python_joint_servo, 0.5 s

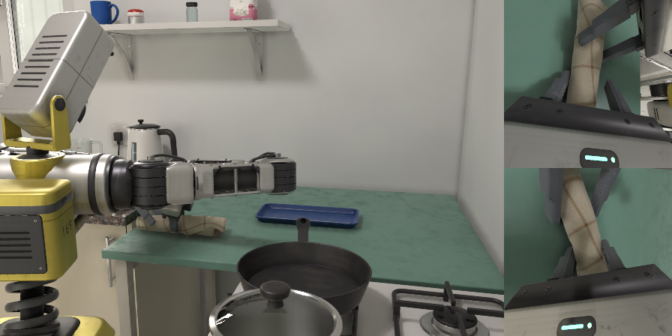R joints 83 68 -91 136 52 -70 -4, 423 -215 38, 57 9 -82, 81 -23 53, 49. L joints 90 1 -105 59 -35 61 -61, 443 -151 34, -36 -63 -69, -93 27 23, 66. Torso joints 370. Base. Camera -898 -419 484, 98 -1 -21, -1 -100 -1
right.servo_j([1.454, 1.194, -1.592, 2.369, 0.901, -1.216, -0.065])
right.gripper.move(0.049)
left.servo_j([1.569, 0.015, -1.830, 1.029, -0.612, 1.065, -1.071])
left.gripper.move(0.066)
torso.move(0.370)
base.move(0.000, 0.000, 0.000)

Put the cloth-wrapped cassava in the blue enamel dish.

right.servo_j([1.491, 1.239, -1.560, 2.386, 0.977, -1.230, -0.113])
right.gripper.move(0.028)
left.servo_j([1.642, 0.090, -1.792, 1.080, -0.598, 1.127, -1.046])
left.gripper.move(0.070)
